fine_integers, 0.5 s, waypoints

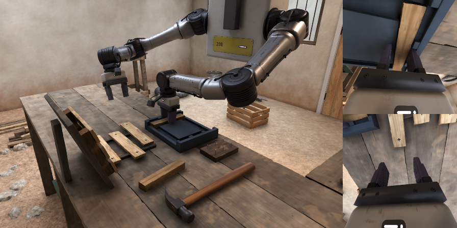R 535 -256 138, 4 33 -94, 99 -11 0, 60. L 393 -88 45, -1 0 -100, -12 -99 0, 38. Base. Camera 1063 655 493, -62 -67 -40, -73 68 -1
53480,-25645,13804,-21578,-19227,-3731,6000,39337,-8750,4523,-31318,1816,98,3843,0,0,0

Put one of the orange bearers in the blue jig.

53462,-25757,13825,-21582,-19233,-3720,6000,39319,-8985,4514,-31333,1808,107,3399,17,-2,-3
